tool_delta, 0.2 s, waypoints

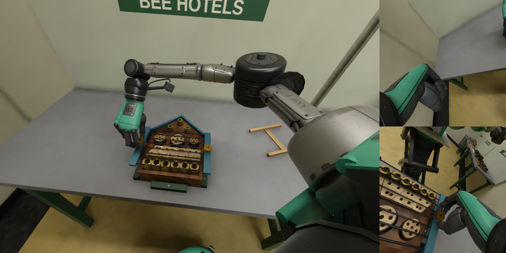R -152 397 336, 0 100 1, -21 1 -98, 19, tips 14 26 124, 24 60 125, 6 60 125, -10 40 60, -21 40 54. L -471 237 80, 0 100 0, 32 0 -95, 0, tips 22 -44 80, 17 -48 125, 6 -43 74, -10 -41 66, -22 -39 60. Base. Head -28 39. Camera 510, 3 69 72, 100 -5 0

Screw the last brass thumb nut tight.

R500498499500500565485t502519495i498491497m500488495r500501497l500500498 L500500500500500500500t500500500i500500500m500500501r500500500l500500501 B500500500 E500500
